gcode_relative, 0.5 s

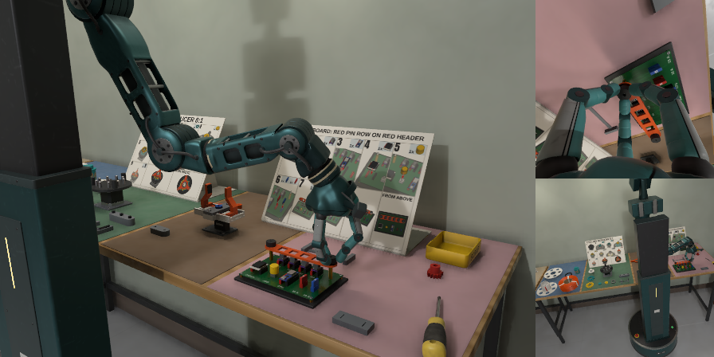R 188 -477 63, 0 0 -100, -43 90 0, 16, tips 0 -17 152, 14 8 152, -14 8 152. Base. Camera -536 -793 414, 82 52 -24, 53 -85 -2

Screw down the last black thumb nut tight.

G91 G1 X0.5 Y0.8 Z2.6 A0.2 B0.1 C22.4 S21.8
M100 (thumb) 0.0 -12.1 4.6
M100 (index) 13.1 8.7 6.5
M100 (middle) -13.1 8.6 6.5
